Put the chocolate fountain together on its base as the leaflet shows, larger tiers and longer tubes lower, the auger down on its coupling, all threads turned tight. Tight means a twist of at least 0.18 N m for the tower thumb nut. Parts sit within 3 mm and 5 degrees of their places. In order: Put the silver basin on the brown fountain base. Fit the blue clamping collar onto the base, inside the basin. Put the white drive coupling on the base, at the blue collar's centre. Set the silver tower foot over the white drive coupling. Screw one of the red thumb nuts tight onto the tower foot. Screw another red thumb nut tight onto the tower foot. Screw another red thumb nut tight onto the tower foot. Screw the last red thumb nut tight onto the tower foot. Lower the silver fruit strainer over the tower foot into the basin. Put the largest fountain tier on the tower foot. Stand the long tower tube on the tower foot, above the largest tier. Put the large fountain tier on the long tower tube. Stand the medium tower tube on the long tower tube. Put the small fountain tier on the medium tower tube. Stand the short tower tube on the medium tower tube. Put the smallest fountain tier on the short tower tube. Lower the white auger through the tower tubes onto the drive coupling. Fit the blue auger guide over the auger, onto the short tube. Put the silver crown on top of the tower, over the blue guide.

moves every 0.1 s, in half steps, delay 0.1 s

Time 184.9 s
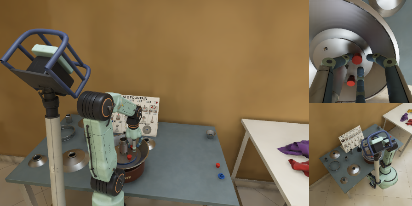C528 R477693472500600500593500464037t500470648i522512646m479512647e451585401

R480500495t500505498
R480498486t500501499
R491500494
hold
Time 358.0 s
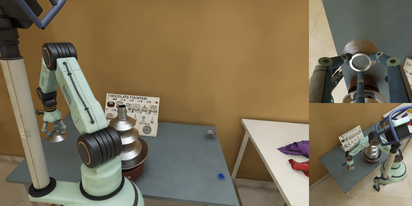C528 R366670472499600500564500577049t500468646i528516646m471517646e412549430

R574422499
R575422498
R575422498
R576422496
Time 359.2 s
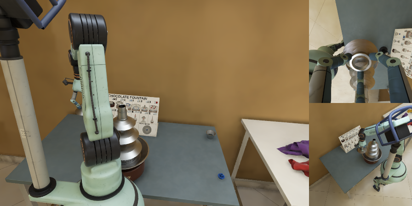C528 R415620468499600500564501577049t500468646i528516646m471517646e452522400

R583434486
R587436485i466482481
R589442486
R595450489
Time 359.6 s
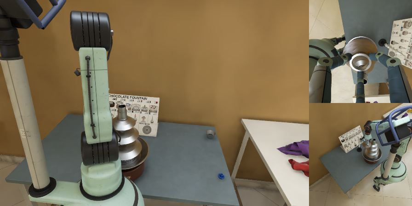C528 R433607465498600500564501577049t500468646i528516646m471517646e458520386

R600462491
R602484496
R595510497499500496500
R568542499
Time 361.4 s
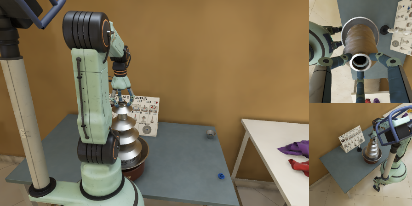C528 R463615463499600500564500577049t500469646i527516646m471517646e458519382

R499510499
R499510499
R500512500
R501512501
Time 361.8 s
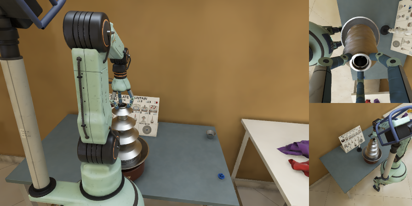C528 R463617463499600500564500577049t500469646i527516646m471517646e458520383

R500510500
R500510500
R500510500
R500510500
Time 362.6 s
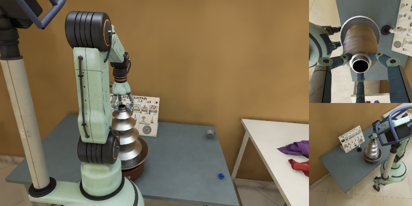C528 R463622463500600500564500577049t500469646i527516646m471517646e458520386

R500500500
Rt500524490i467482482m534483482
hold
hold
hold
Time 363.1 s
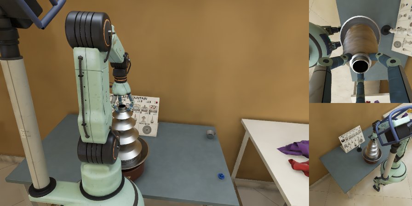C528 R463622463500600500564500577049t500469646i528516646m471517646e458520386

hold
R500500500i466482481m534482481
hold
R497498500
hold
R499500499499500501500t500519493i473486488m527486488
Rt500506498i490495497m510495497
Rt500499500i501500500m499500500
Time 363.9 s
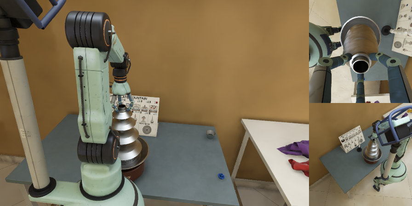C528 R462622463499600500564501577051t500467646i529517647m470518646e458520386

R500500500t500497500i502501500m498501500
Rt500496500i504502500m496502500
Rt500494500i506503500m495503500
hold
Ri503502500m498501500
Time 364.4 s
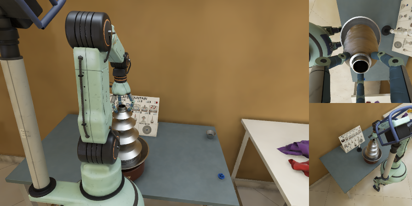C528 R462622463499600500564501577061t500462646i533519647m466520646e458520386

Rt500499501
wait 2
R500488500
R501474501
R500454506
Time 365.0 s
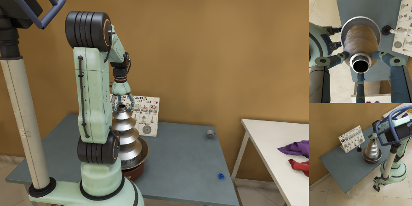C528 R462621463499600500564501577065t500460647i535520647m465520646e458520385

R497442517503500500500
R496456547506500500500
R494484575508500500500t500507500i495497500m505497501
R493514591511500500500t500513500i490494500m510494501
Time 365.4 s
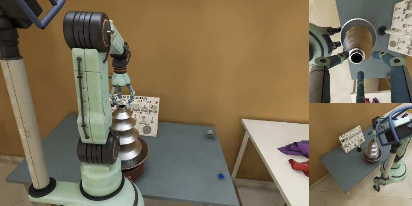C528 R462611468499600502564499577065t500460647i535520647m465520646e458520385

R493534591511500500500t500513500i490494500m510494500
R494544589511500500500t500512500i490494500m511493500
R494544589513500498500t500506500i491495500m505497500
R493542588513500498500t500504500i495497500m505497500
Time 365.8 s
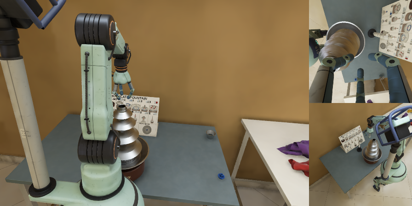C528 R460617488499600509564494577039t500475647i525515647m475514647e459522401

R493544591514500500500t500502499i499499499m502499499
R493544591514500500500t500505498i496497498m507496498
R494544589513500501500t500501500i499500500m501500500
R494538581511500500500t500503499i496498499m504498499
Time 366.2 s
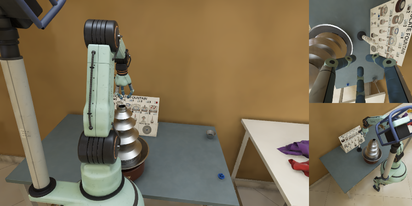C528 R459626507500599517564487576028t500480646i520511646m480511646e459528417

R495534568510500498500t500505498i492496497m507496497
R495524548508500500500t500498501i500500501m500500501
R498514531m498501501
R500506514
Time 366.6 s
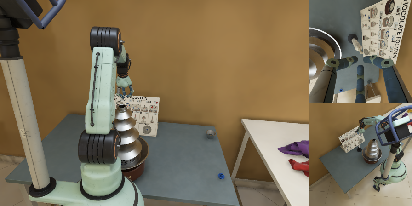C528 R457633522500597523564482575017t500483645i514508644m486508645e458534429

R501502504503500500500
R500500500
hold
R500502500
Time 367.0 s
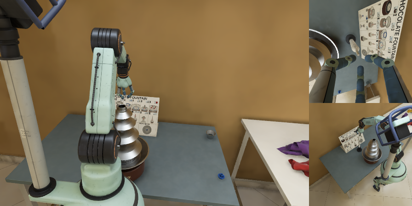C528 R457634524500597525564481574026t500479647i518511647m482510646e458535430

R500506500
R499514501
R497526503
R497538503499500499500
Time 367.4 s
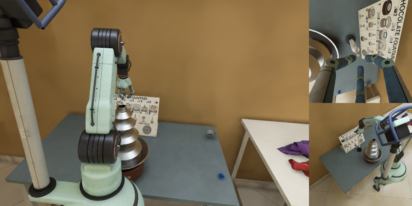C528 R457635524500597525564481574026t500479647i518511647m482510646e458535431

R497542503
R499542501t500506500i495497500m504498501
R500532500
R501520499t500506500i495497500m504497500
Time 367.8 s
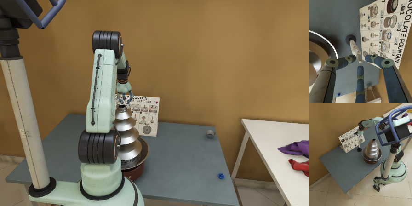C528 R457644525500597524564481575024t500480647i517510647m483510647e458538435

R500508500t500506499i495497499m506497499
R500502500t500506500i495497500m506497500
Rt500505500i495497500m505497500
Rt500505500i496497500m505497500
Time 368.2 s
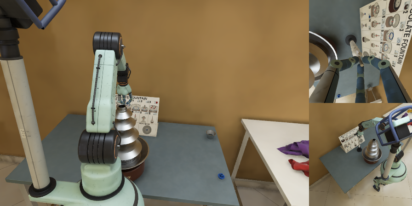C528 R457646525500597524564481574009t500488647i511507647m489507647e458539436

Rt500501499i498499499m502499499
Rt500509495i489493493m511493493
Rt500516490i480488485m521488485
Rt500521486i474485479m526485479
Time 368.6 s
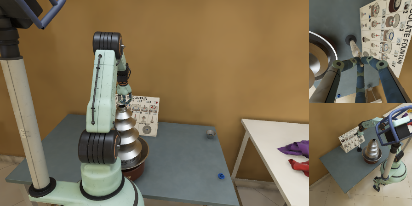C528 R457646525500597524564481574004t500491646i509505647m491505647e458539436

Rt500520487i475486480
Rt500519488
hold
R500494500
R500488500
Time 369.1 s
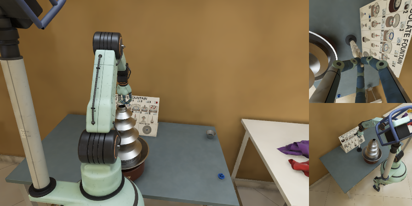C528 R457646525500597524564481574002t500492645i508504646m492505646e458539436

R500478500
R500468500
R500454500
R501442499
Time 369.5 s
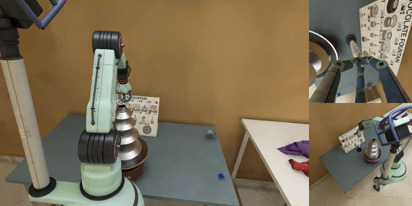C528 R457642525500597524564481574002t500492645i508504646m492505646e458537434

R501432496
R500420494
R500410489t500518489i474487480
R501400484
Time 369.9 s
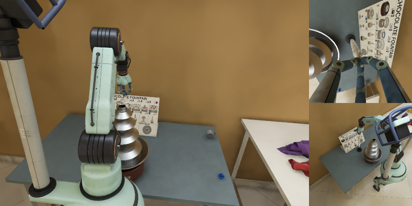C528 R457628524500597524564481574002t500492645i508504646m492505646e458533428

R503398480
R502398475497500500500
R502396469
R504400465497500500500
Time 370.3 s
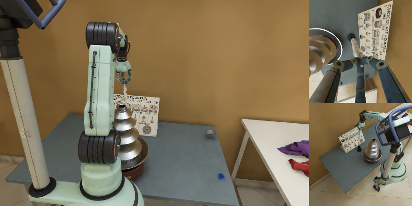C528 R457603519500597524564482575002t500492645i508504646m492505646e458527417

R505400460496500501500
R505400457
R504402456497500500500
R504404456497500500500
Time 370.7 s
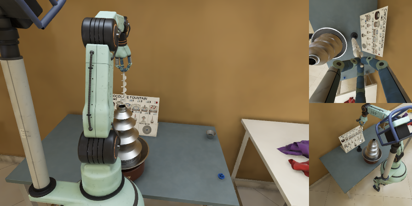C528 R458584511500597522564483575002t500492645i508504646m492505646e458525410

R504406456496500501500
R504406453496500501500
R503406448496500501500
R505408443
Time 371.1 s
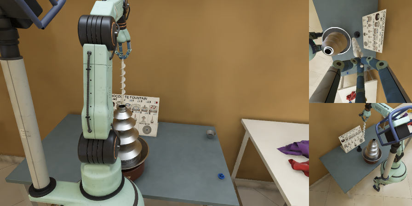C528 R459563501499598521564485575002t500492645i508504646m492505646e459523404

R506414439496500499500
R506420433
R506428425496500501500
R507438418i474488481m526486480
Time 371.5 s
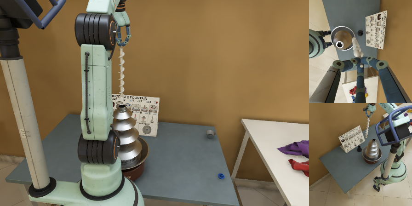C528 R460544488499598519564486576002t500492645i508504646m492505646e459521398

R507452421497500500500
R506462425
R505478435497500500500
R505494449
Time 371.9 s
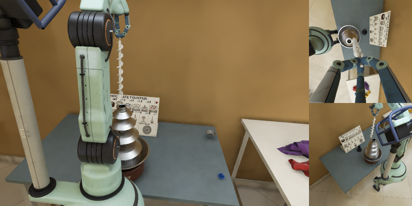C528 R462532470499598518564487576002t500492645i508505646m492505646e458520387

R502512469497500500500
R501526484
R500524497
R500514500
